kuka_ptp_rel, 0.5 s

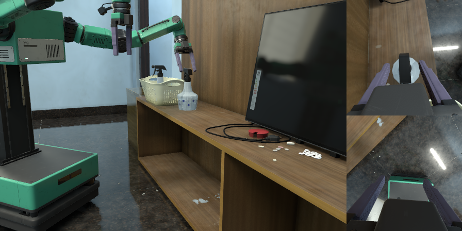R joints 109 2 -86 79 108 -98 79, 443 83 708, 0 0 -100, 0 -100 0, 80. L joints 66 49 -15 45 67 -99 -62, 551 479 624, 38 -38 -84, -71 -71 1, 60. Torso joints 385. Camera 1111 -939 719, -40 89 -21, 91 41 0

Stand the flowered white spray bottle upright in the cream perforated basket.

L: PTP_REL {A1 -2.57, A2 -1.31, A3 0.35, A4 0.58, A5 -0.08, A6 2.42, A7 0.24}
